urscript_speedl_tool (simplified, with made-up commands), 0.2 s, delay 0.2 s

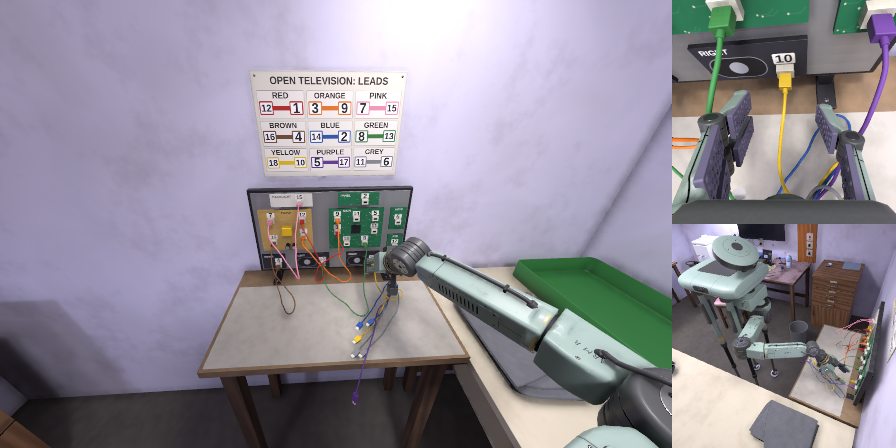R 137 464 595, -13 68 72, 99 12 6, 60. Base. Head -3 27. Camera 561, 0 45 89, 100 0 0

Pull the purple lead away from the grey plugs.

speedl(in_tool([-0.104, -0.030, -0.154, -0.02, -0.80, -0.19]), a=5)
rq_move(127)
set_base([0.000, 0.000, 0.00])
set_head([0.00, 0.00])
